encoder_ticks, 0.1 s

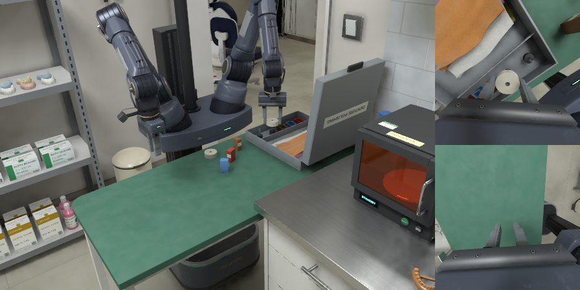R joints 19 9 3 108 -23 59 -95, 379 -354 160, 0 0 -100, -100 -1 0, 27. L joints -16 15 -13 135 -30 35 -14, 308 203 70, 1 0 -100, -68 -73 0, 51. Torso joints 533. Base. Camera 1493 -766 804, -76 44 -48, 53 84 -6
2264,2146,2083,3279,1788,2722,965,27,1868,2223,1903,3580,1710,2444,1884,51,533,0,0,2048

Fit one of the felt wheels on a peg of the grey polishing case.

2264,2146,2083,3279,1788,2722,965,27,1868,2234,1900,3582,1704,2430,1890,46,533,0,0,2048
